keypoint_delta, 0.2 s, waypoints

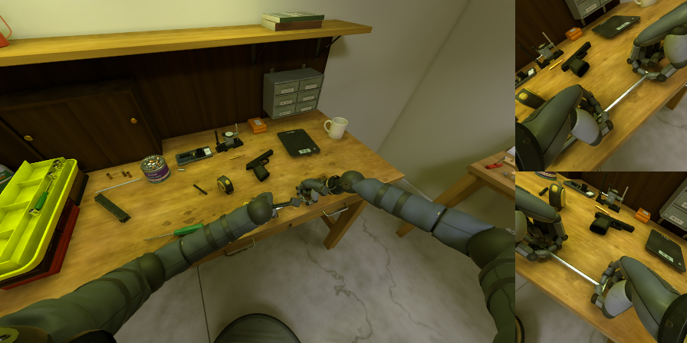R 184 616 431, -24 96 -13, -51 -1 86, 0, tips 24 39 106, 19 58 108, 7 44 70, -10 40 63, -21 39 56. L 58 616 379, 25 97 3, 10 1 -99, 0, tips 28 -40 106, 19 -56 108, 6 -43 67, -10 -40 60, -21 -40 54. Head 3 46. Camera 614, 0 72 70, 100 0 0

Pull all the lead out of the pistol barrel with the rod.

R546509518501500504504501506t496515490i503483489m500500497r500500498l501501498 L490505499499501500498502500t492489492i504517489m500500497r500499497l500500498
